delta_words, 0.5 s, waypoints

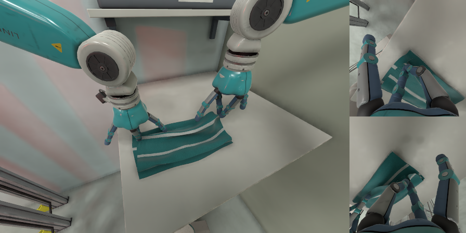R 135 215 257, 0 100 0, 33 0 -94, 0, tips 0 -5 125, 76 0 121, 0 5 127, -75 0 122. L -106 270 215, -2 100 6, -29 -6 95, 0, tips 0 1 123, 83 0 119, 0 -4 127, -78 0 121. Base. Head -6 42. Camera 296, 0 67 74, 100 0 0

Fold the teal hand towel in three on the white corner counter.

R left 4 down 13 away 19 tipaway 0t500532474i500500500m500455459r500500500 L left 3 up 8 near 3t500475479i498500501m500546458r503500501 B500500500
